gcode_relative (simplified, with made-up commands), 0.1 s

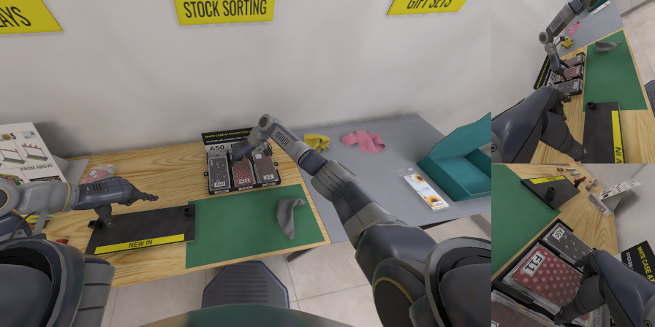R 565 20 38, 0 0 -100, -17 99 0, 65, tips 15 -8 124, 15 100 126, 6 43 74, -10 40 66, -21 39 59. L 279 305 217, 0 0 -100, -64 77 0, 71, tips 15 13 123, 15 -104 124, 6 -44 74, -10 -41 66, -21 -39 59. Base. Head 0 53. Camera 108 1 655, 60 0 -80, 0 -100 0

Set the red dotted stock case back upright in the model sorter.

T1 G91 G1 X0.0 Y0.0 Z10.2 A0.0 B0.0 C0.0 S71.1
T1 M100 (thumb) 0.0 -2.0 -0.5
T1 M100 (index) 0.0 2.3 -1.0
T2 G91 G1 X0.0 Y0.0 Z0.0 A0.0 B0.0 C0.0 S71.0
